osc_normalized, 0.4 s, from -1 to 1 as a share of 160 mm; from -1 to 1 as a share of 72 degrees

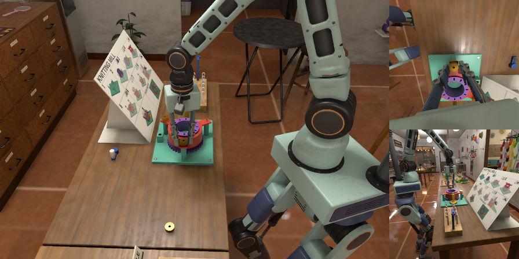R 350 -224 963, 1 1 -100, 100 -10 0, 32. Base. Camera 532 463 1573, -24 -74 -63, -95 30 0

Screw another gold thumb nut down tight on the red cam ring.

[-0.001, 0.006, 0.006, -0.002, -0.004, 0.496, 0.54, 0.000, 0.000, 0.000]
